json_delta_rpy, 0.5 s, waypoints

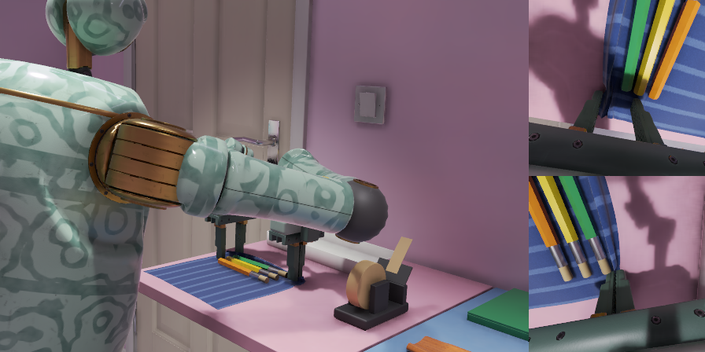R 526 -92 13, -1 0 -100, 100 0 -1, 2. L 508 93 15, -1 0 -100, -100 -1 1, 42. Base. Camera -295 -891 414, 66 73 -18, 74 -67 3

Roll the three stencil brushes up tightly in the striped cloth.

{"right": {"position": {"x": 0.2, "y": -0.1, "z": -3.5}, "rotation": {"roll": 0.0, "pitch": 0.1, "yaw": 0.0}, "grip": 0.00}, "left": {"position": {"x": 0.5, "y": -0.1, "z": -8.2}, "rotation": {"roll": 0.4, "pitch": 0.3, "yaw": -0.5}}}
